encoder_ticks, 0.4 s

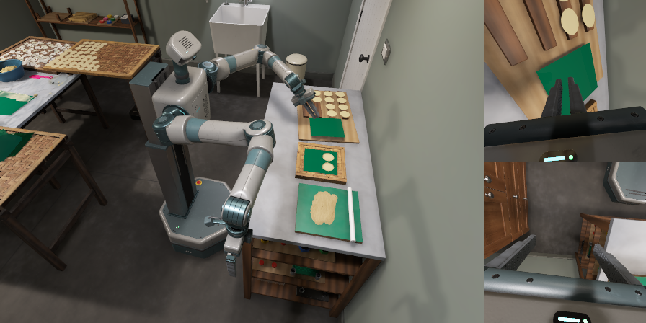R joints 104 4 88 90 76 91 86, 495 -636 1049, 0 0 -100, 0 100 0, 128. L joints 80 64 -84 116 52 -64 -33, 685 354 942, 63 -4 -77, 77 -4 63, 14. Torso joints 675. Base. Camera 637 -1053 1971, -19 66 -72, 96 26 -1
3232,2089,3048,3071,2912,3086,3028,128,2954,2773,1090,3369,2643,1318,1671,14,675,0,0,2048

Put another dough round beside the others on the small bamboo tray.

3232,2088,3048,3071,2913,3086,3028,128,2934,2917,1108,3325,2710,1379,1571,14,675,0,0,2048
